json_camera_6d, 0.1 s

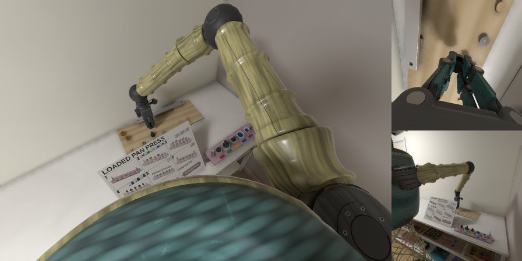R -275 -46 968, 0 57 82, 52 70 -49, 14. Base. Head -20 54. Camera 854, 0 -58 -81
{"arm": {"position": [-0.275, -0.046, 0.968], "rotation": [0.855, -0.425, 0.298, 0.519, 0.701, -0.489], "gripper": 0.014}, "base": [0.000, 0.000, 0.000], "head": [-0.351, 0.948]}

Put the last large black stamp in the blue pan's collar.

{"arm": {"position": [-0.227, -0.052, 0.954], "rotation": [0.850, -0.428, 0.307, 0.527, 0.692, -0.493], "gripper": 0.009}, "base": [0.000, 0.000, 0.000], "head": [-0.353, 0.947]}
